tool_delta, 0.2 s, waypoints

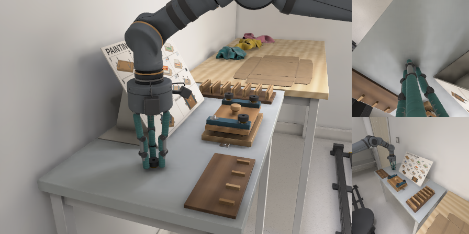R -63 398 710, 0 100 0, -93 0 38, 27. Base. Camera 416, -1 37 93, 100 2 0

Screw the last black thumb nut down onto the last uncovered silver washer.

R496498481500500497490 B500500500
